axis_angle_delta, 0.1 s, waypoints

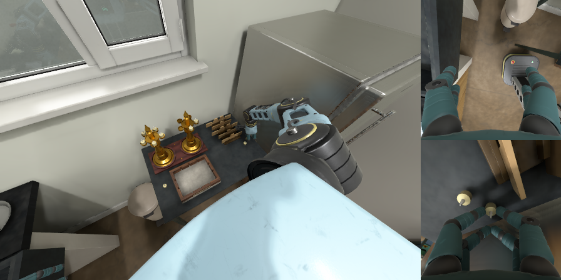R 325 -612 23, -13 -15 -98, 74 -67 0, 14, tips 19 -15 131, 19 15 131, -19 7 128, -19 -7 128. L 338 393 210, 0 0 -100, 0 -100 0, 112, tips 19 66 131, 19 -66 131, -19 -66 131, -19 66 131. Base. Head -43 55. Camera 105 -49 765, 42 -39 -82, -68 -73 0

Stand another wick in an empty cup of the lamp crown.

right position: 0.4 0.4 3.0; rotation: -0.64 0.42 0.65 0.7; gripper: 0.0; thumb: 0.0 0.9 -0.3; index: 0.0 -1.4 -0.5; middle: 0.0 -0.3 -0.1; ring: 0.0 0.3 -0.1
left position: 0.0 0.0 0.0
base: 0.0 0.1 0.0
head: 0.3 0.1
